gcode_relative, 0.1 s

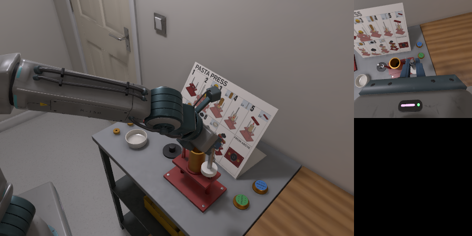R 571 -145 1181, 66 1 -75, 2 -100 0, 13. Camera 240 -465 1641, 43 63 -65, 84 -55 2

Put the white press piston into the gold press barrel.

G91 G1 X5.5 Y17.0 Z12.0 A0.0 B0.1 C0.4 S0.0
